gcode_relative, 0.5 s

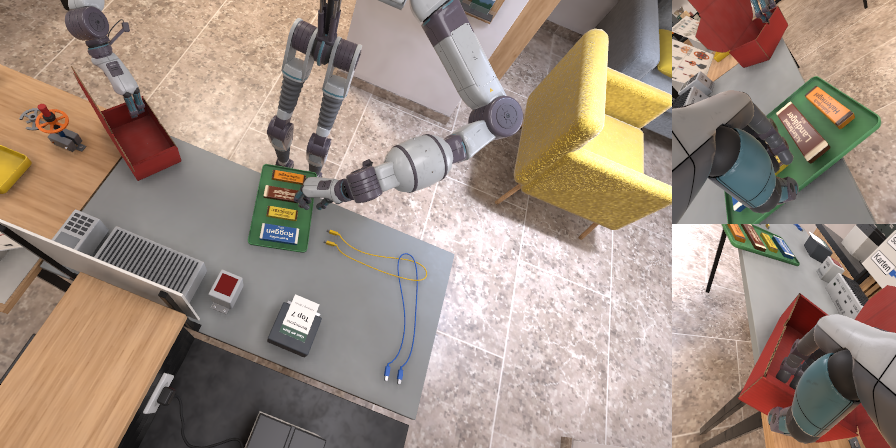R 471 -459 871, 4 -3 -100, 54 84 0, 31, tips 21 32 153, 30 84 154, 6 83 154. L 543 216 872, 3 0 -100, -12 99 0, 18, tips 21 -39 153, 29 -77 155, 6 -77 154. Base. Camera 1127 294 1992, -44 1 -90, -35 92 18

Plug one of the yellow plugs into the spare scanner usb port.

T1 G91 G1 X0.0 Y0.0 Z0.0 A0.0 B0.0 C0.0 S31.5
T2 G91 G1 X0.1 Y-0.1 Z2.0 A0.0 B0.0 C0.0 S36.0
T2 M100 (thumb) -1.0 21.3 2.7
T2 M100 (index) -2.5 -24.9 3.1
T2 M100 (middle) 0.5 14.8 -17.8
